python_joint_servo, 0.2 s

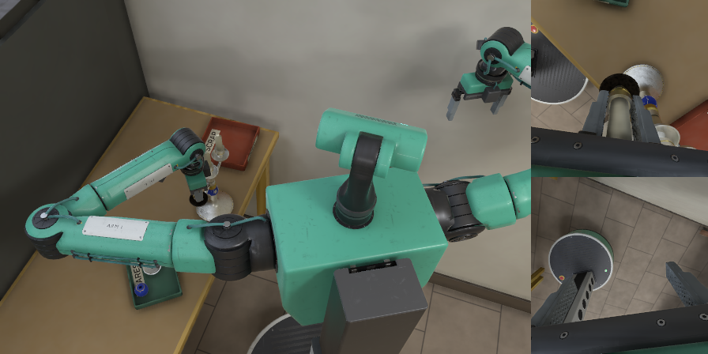R joints 17 113 7 127 -58 95 -144, 354 -415 1231, 0 0 -100, 0 -100 0, 110. L joints 76 74 -81 135 -96 89 161, 397 315 999, 1 0 -100, 98 17 1, 28. Torso joints 680. Base. Camera -460 257 2207, 58 -9 -81, -17 -98 -1
right.servo_j([0.289, 1.964, 0.122, 2.210, -1.012, 1.664, -2.509])
right.gripper.move(0.110)
left.servo_j([1.331, 1.294, -1.417, 2.360, -1.678, 1.558, 2.806])
left.gripper.move(0.028)
torso.move(0.680)
base.move(0.000, 0.000, 0.000)

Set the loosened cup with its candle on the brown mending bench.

left.servo_j([1.325, 1.292, -1.410, 2.359, -1.677, 1.561, 2.932])
left.gripper.move(0.000)
